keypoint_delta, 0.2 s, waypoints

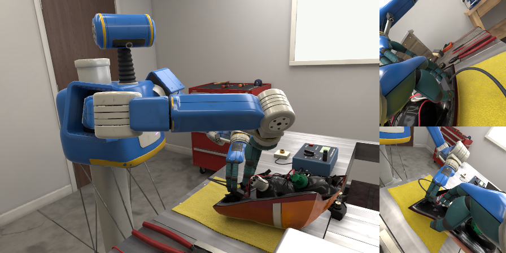R 136 318 620, -26 96 -1, 31 10 94, 58, tips 15 10 124, 21 83 126, 4 83 125. L 110 404 720, -10 95 -28, 24 30 92, 40, tips 16 -19 124, 21 -73 125, 5 -73 125. Base. Camera 489, -2 27 96, 100 6 0

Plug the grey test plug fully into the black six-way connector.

R500500500498500495501500504t500500500i500500500m500500500 L501498497498496490504506517t503468490i500520494m499513496 B500500500
